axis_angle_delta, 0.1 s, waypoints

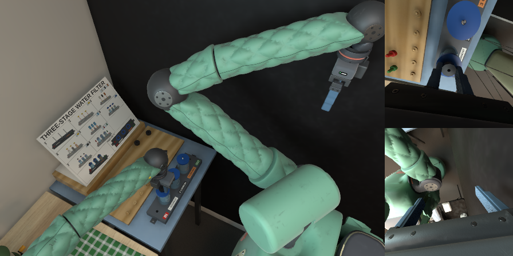R 102 -364 1523, 0 0 -100, 0 -100 0, 110. L 539 -79 1016, 0 0 -100, -99 -11 0, 28. Base. Camera 133 316 2059, 34 -54 -77, -86 -51 -2

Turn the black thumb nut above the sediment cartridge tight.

right position: 0.0 0.0 0.0
left position: 0.0 0.0 0.0; rotation: 0.00 0.67 0.74 0.1; gripper: 3.8
base: 0.0 0.0 0.0
